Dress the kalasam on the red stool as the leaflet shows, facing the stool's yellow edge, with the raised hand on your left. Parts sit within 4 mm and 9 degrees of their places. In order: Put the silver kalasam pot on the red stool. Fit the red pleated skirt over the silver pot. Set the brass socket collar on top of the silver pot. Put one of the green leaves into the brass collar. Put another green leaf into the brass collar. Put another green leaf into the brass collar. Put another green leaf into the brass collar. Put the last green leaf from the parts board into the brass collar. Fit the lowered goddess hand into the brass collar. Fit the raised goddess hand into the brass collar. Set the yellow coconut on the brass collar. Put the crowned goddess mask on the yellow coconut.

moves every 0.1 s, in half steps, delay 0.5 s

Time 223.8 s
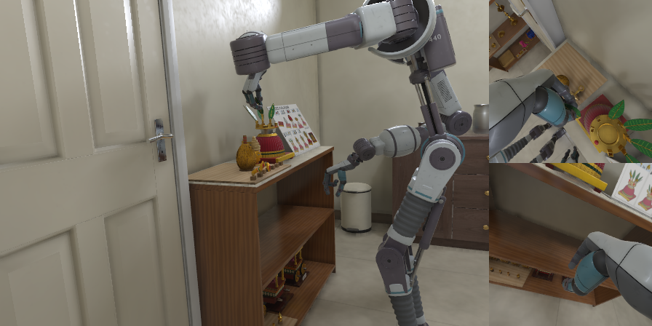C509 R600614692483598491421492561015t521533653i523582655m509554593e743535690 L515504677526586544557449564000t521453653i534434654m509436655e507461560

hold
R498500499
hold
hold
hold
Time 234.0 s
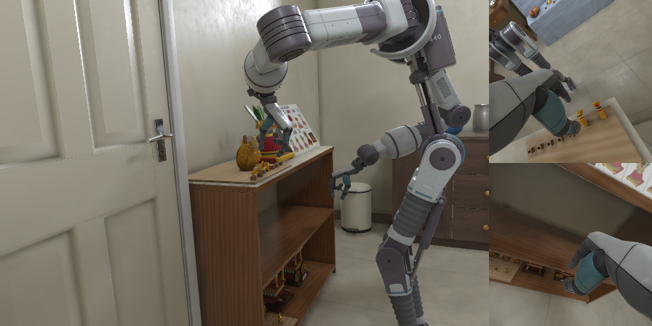C509 R609623709483598491421492561015t521533653i523582655m509554593e747529699 L522545597466593516416463539034t521480653i522405655m508446593e528459497

L495520506
L489538509499500502500
L482550511
L482550511
L485542508
L490528505
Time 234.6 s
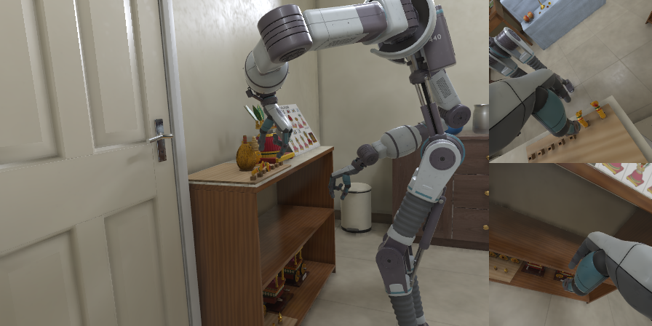C509 R609623709483598491421491561015t521533653i523582655m509554593e747529699 L522546596467593517417463542034t521480653i522405655m508446593e528459496

L495516503
hold
hold
Lt500498500i500502500
Lt500495500i500505500
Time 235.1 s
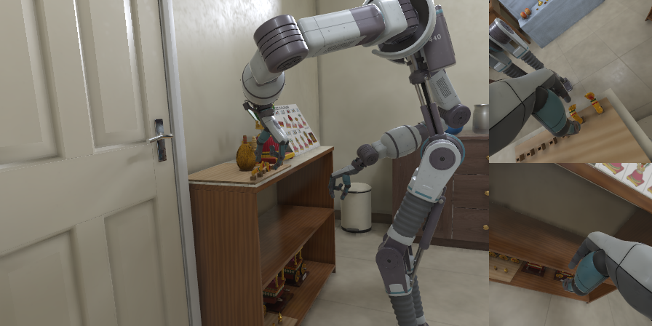C509 R609623709483598491421492561015t521533653i523582655m509554593e747529699 L518558599467593517418463543034t521480653i522405655m508446593e526464501

Lt500495500
Lt500495500i500505500
Lt500496500i500505500
Lt500496500i501505500
Lt500496500i501505500
Lt500495500i501505500
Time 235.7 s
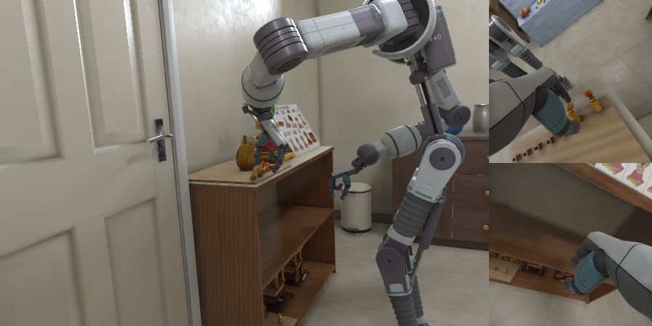C509 R609623709483598491421492561015t521533653i523582655m509554593e747529699 L518560599466593517418462542029t521477653i522408655m508446593e526465502

Lt500495500i500505500
Lt500499500i500501500
Lt500495499i500506499m500500499
Lt500491497i501510497m501501496
Lt501488497i502512497
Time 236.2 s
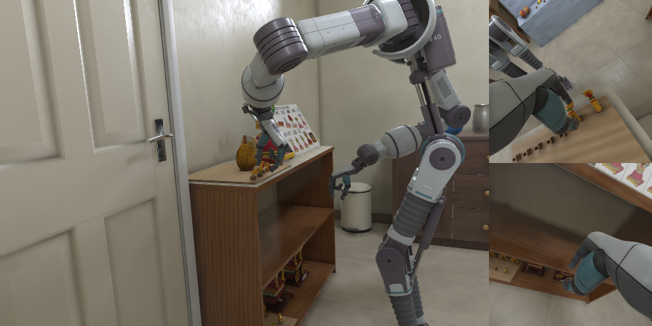C509 R609623709483598491421492561015t521533653i523582655m509554593e747529699 L518560599466593517418462542021t521471654i523414655m508446593e526465502

L500496500m500500496
L500488500t501487498i501512498m500500496e498488499
L500476500m500500496
L500464500i501512497m500500496
L500448500
L500438500t501488497m500500496
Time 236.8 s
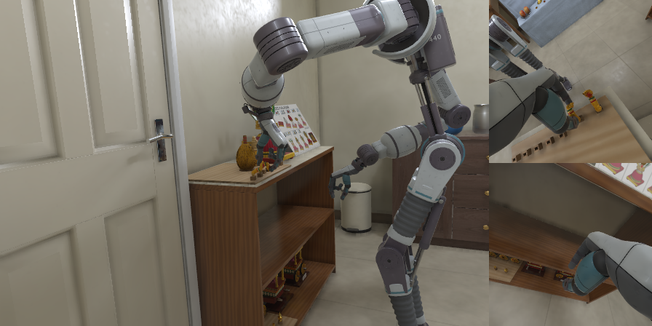C509 R609623709483598491421492561015t521533653i523582655m509554593e747529699 L518560599466593517418462542016t521469653i523417655m509446589e526465502

L501442498
L500456500
L500476500m500499498
hold
hold
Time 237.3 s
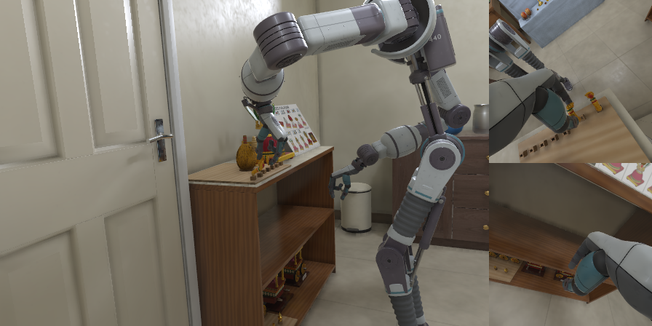C509 R609623709483598491421492561015t521533653i523582655m509554593e747529699 L518552599466593517418462542016t521468654i523417655m509446584e526461500

L504492514500496500500
L511482533500490497500
L522466564500482497500e467496551
L531454587500476497500
L535444601500472497500
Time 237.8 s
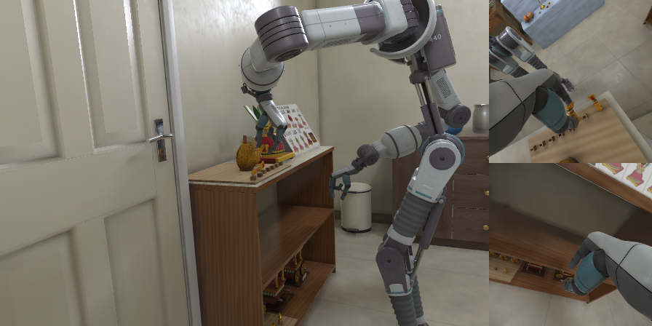C509 R609623709483598491421492561015t521533653i523582655m509554593e747529699 L518542599466593517418462542017t521468653i523417655m509445579e526458499

L537442605500470497500
L538442603500470497500e461492595
L538442603501470498500e465486596
L538442603503470497500e469486597
L537446605501470496500e472490597
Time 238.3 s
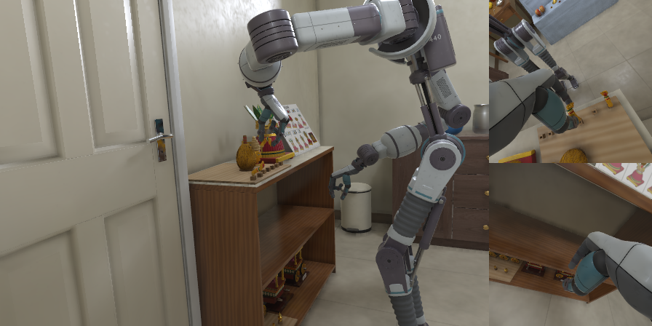C509 R609623709483598491421492561015t521533653i523582655m509554593e747529699 L523534614466593512412464530017t521468653i523417655m509445579e518458514

L533454607501470496500e478490600
L530462610503472497500e484490602
L526476611503472497500e490496602
L520488615503472497500e495502601
L518494618504470498500e500502602
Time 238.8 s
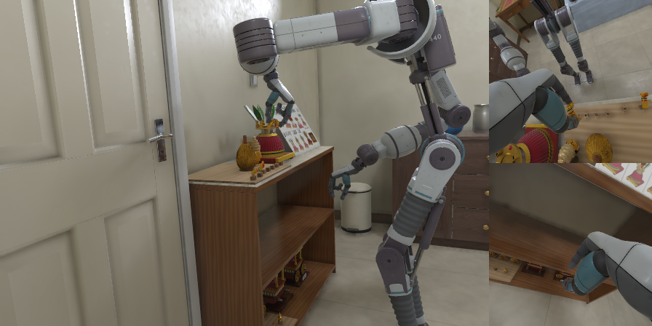C509 R609623709483598491421492561015t521533653i523582655m509554593e747529699 L532520638465594502406465506017t521468653i523417655m509445579e510456535

L520496622504472498500e504502603
L520498622504476498500e510502606
L517496622503482500500e517500606
L515500615503488500500e521500605
L511504607e525502597
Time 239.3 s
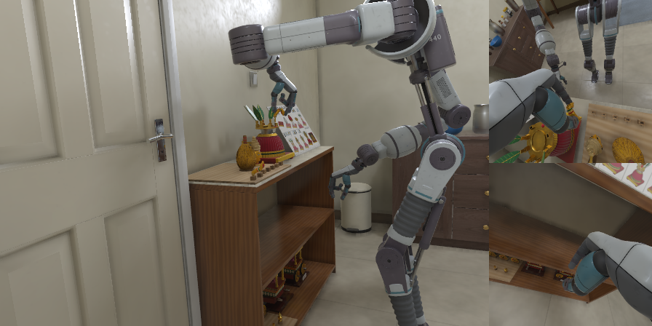C509 R609623709483598491421491561015t521533653i523582655m509554593e747529699 L539511668469595493407468481017t521468653i523417655m509445579e505454563

L503510586e523504578
L492514564e519506555
L486518538e511508530
L487514518
L494504508
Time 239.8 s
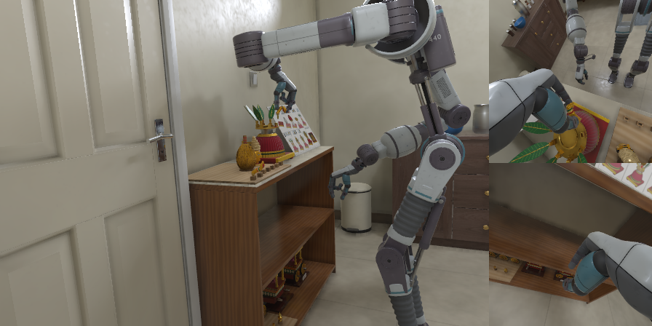C509 R609623709483598491421492561015t521533653i523582655m509554593e747529699 L545510703472595487413469461017t521468653i523417655m509445579e510454598

hold
L500502500
L498502499
hold
hold
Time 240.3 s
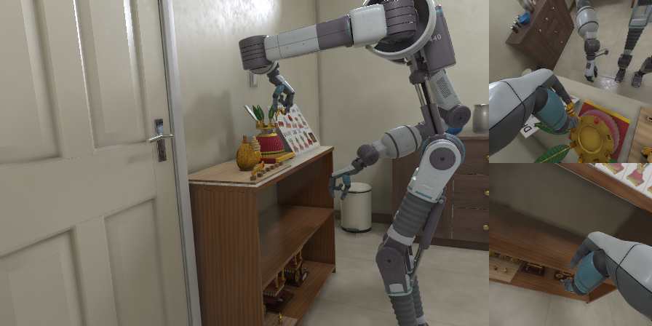C509 R609623709483598491421491561015t521533653i523582655m509554593e747529699 L543513716472595488413469461017t521468653i523417655m509445579e513455607

hold
L498500499
hold
hold
hold
